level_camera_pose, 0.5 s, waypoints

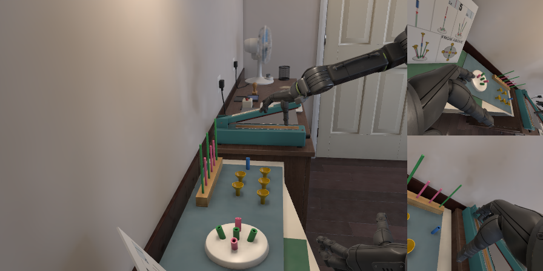R 221 353 1082, -18 95 27, -73 -31 61, 81, tips 13 -10 103, 17 89 104, 3 77 105, -10 83 103, -23 85 87. L 219 342 443, 8 15 99, 89 -45 0, 81, tips 13 10 103, 18 -89 104, 3 -90 105, -11 -90 102, -24 -88 86. Base. Camera 533, -2 36 93, 100 5 0
R555588521482595527427469561081t500500500i500500500m500500500r500500500l500500500 L555585361508515599589455500081t500500500i500500500m500500500r500500500l500500500 B500500500

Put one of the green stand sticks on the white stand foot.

R555588520482595527427469561060i496500500m502460458r503450456l506447464
